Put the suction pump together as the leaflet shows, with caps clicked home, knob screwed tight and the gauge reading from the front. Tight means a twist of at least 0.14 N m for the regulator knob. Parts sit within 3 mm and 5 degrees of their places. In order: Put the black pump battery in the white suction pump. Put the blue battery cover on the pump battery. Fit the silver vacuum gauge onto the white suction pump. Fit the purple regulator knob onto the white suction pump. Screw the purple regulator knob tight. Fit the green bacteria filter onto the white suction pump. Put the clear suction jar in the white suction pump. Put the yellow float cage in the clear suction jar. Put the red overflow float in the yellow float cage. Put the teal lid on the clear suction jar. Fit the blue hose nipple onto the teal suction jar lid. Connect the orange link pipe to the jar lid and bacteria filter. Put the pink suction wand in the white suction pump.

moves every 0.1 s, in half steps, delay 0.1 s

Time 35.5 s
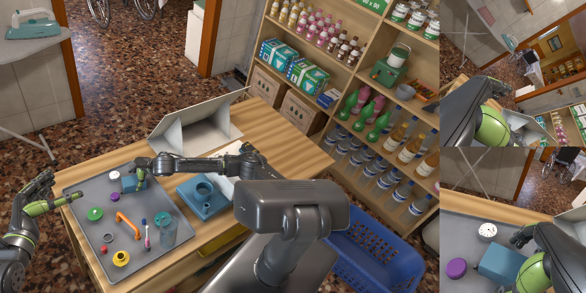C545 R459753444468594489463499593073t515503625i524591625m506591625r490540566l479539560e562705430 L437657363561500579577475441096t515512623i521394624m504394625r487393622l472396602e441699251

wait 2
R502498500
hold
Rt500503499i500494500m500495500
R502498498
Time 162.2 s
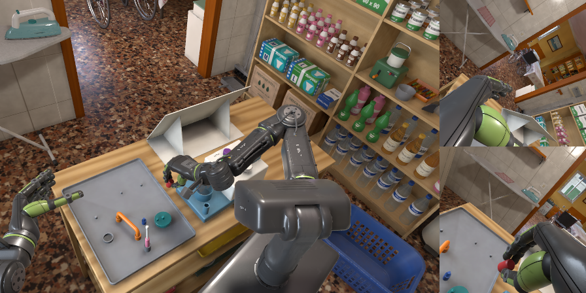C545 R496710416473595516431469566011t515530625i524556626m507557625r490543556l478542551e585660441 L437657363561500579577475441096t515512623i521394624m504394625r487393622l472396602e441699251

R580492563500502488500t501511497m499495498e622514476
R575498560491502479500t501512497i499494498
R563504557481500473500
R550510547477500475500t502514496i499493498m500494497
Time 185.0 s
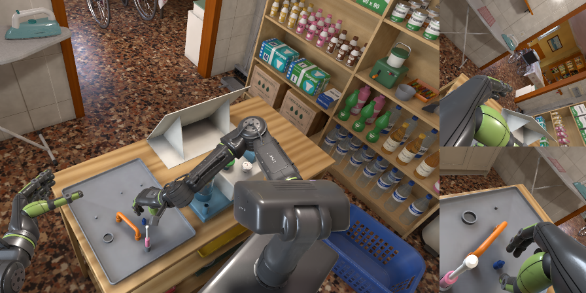C545 R476746403496600502412496548034t515522624i524572625m506571625r490540566l479539560e556672437 L437657363561500579577475441096t515512623i521394624m504394625r487393622l472396602e441699251

hold
R497508508
R492520513
R492532513
R495540509
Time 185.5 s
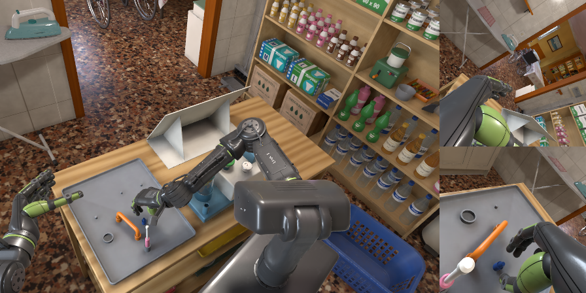C545 R474749404496600502412496548034t515522624i524572625m506571625r490540566l479539560e555673436 L437657363561500579577475441096t515512623i521394624m504394625r487393622l472396602e441699251

R499538506
R502528502
R504514501
hold
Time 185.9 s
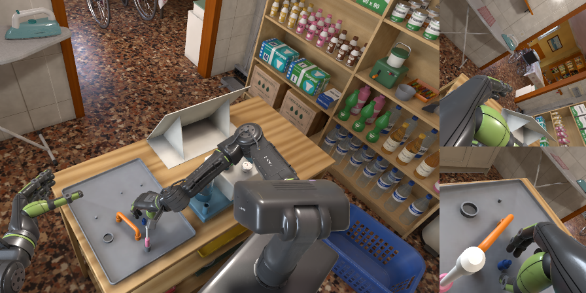C545 R473757406496600502412496548034t515522624i524572625m506571625r490540566l479539560e555679436 L437657363561500579577475441096t515512623i521394624m504394625r487393622l472396602e441699251

hold
hold
Rt500504500i500496500m500495500
hold
Rm500495500
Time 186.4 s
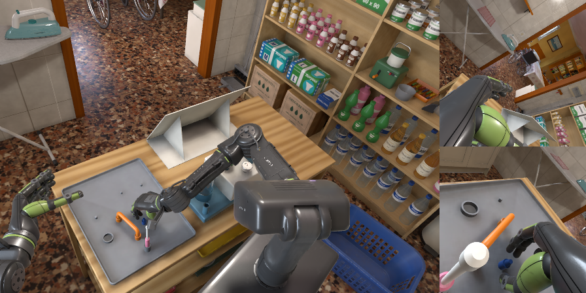C545 R474757405496600502412496548030t515524624i524570625m506569625r490540566l479539560e555679436 L437657363561500579577475441096t515512623i521394624m504394625r487393622l472396602e441699251

Rt500503500i500496500m500495500
Rm500495500
Rt499503500i500496500m500495500
Ri500496500m500495500
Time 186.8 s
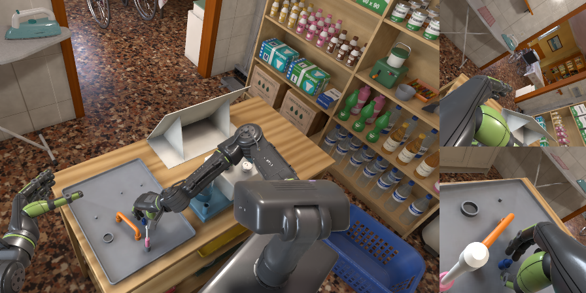C545 R474757405496600502412496548021t516527624i524565625m506563625r490540566l479539560e555679436 L437657363561500579577475441096t515512623i521394624m504394625r487393622l472396602e441699251

Rt500503500m500495500
Rt500503500i500496500m500495500
Rt500503500i500496500m500495500
Rt500503500i500496500m500495500
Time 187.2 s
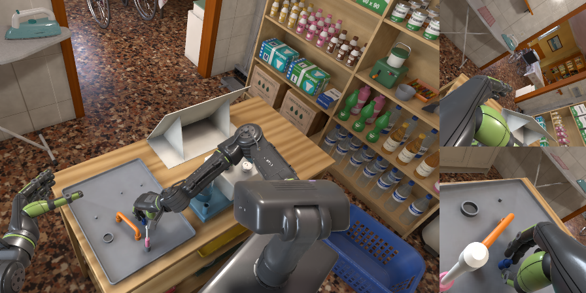C545 R474757406496600502412496548013t515530624i524561625m506557625r490540566l479539560e555679436 L437657363561500579577475441096t515512623i521394624m504394625r487393622l472396602e441699251

Rt500503500i500496500m500495500
Rt500498500i500496500m500496500
Ri500496501
Ri500496500
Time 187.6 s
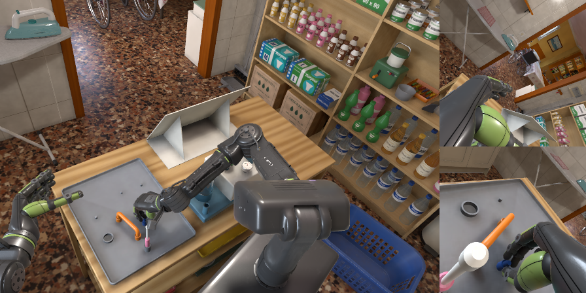C545 R474757406496600502412496548006t515532624i524556625m506551625r490540566l479539560e555679436 L437657363561500579577475441096t515512623i521394624m504394625r487393622l472396602e441699251

Ri500495500
Rt500505500i500498499m500498499r500500499l500500499
Ri500497500m500499500
Rt500503500i500499500
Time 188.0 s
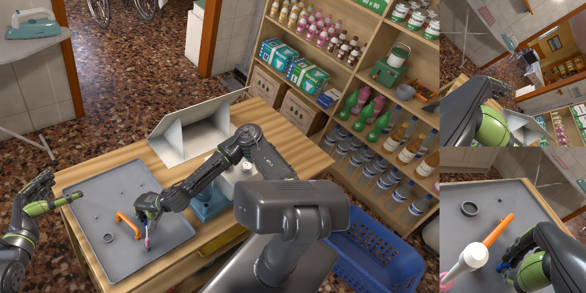C545 R474757405496600502412496548005t515531624i524552626m506550625r490540566l479539560e555679436 L437657363561500579577475441096t515512623i521394624m504394625r487393622l472396602e441699251

Rt501502499i499495498m500499499
Rt501506498i498493497m500496498r500500497l501500498
Rt502509497
R502494500t502510497m499496498r500500497l501501497
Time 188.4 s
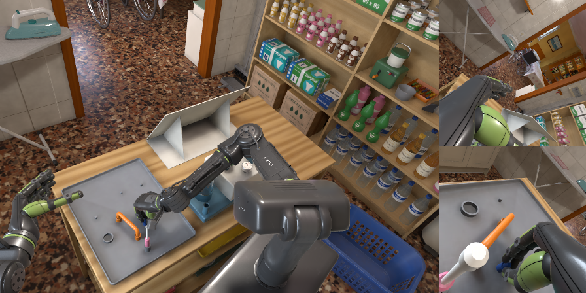C545 R474757405496600502412496548002t514532624i524551625m506548624r490540564l479539558e555679436 L437657363561500579577475441096t515512623i521394624m504394625r487393622l472396602e441699251

R502488500t502510498i498494498m499497499r500500497
R502476500l500500498e500480502
R502462500i498492497r500500497l500500498e500472502
R502454500t502510497i498490496r500500497l500500498e505468505
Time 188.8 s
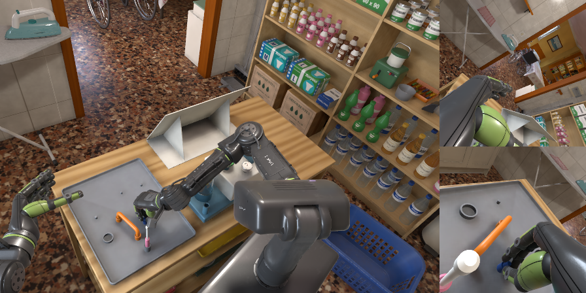C545 R473753406496600502412496548000t515534624i524552626m506546624r490540561l479540555e555677436 L437657363561500579577475441096t515512623i521394624m504394625r487393622l472396602e441699251

R502454500i497490496m500498499l500501498
R502464500t502510497r500501497l500501498
R502482500m500497498l500501498
Rt503510497i497490496m500497499l500501498
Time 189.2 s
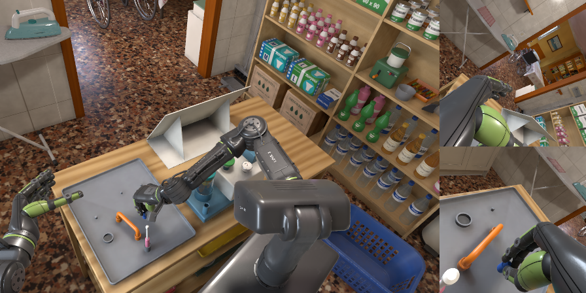C545 R473746406496600502412496548000t514535624i524551626m506545623r490540558l479541553e556671437 L437657363561500579577475441096t515512623i521394624m504394625r487393622l472396602e441699251

Rt503511497r499501499
Ri497489496m500499500
R506488501500496502500m500498499r499502499
R512470504501494504500
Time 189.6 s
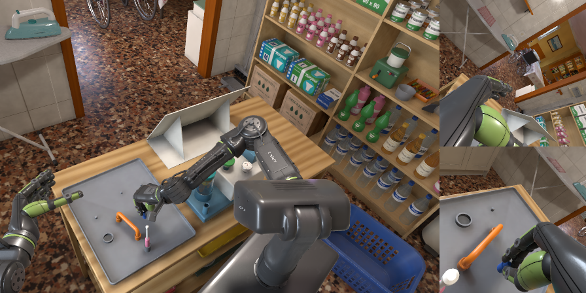C545 R473745406496600502412496548000t514535624i524551626m506543623r490542556l478542551e556671437 L436657363561500579577475441096t515512623i521394624m504394625r487393622l472396602e441699251

R519452509506490513500
R528446514511488522500t503513496i497488495
R538442517514484528500e577490516
R542436518516482528500m499498499e583482513
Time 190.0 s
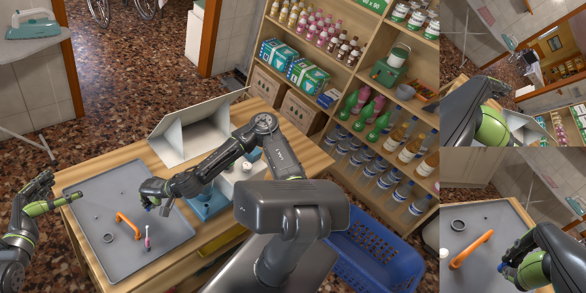C545 R477735408484598507410483540000t515534624i524551626m506543623r490543556l478542551e564669439 L437657363561499579577475441096t515512623i521394624m504394625r487393622l472396602e441699251

R549428523518480519500i496489496e592472508
R554422531515476506500t503514496e601458499
R562422536513474496500
R567422539513472492500
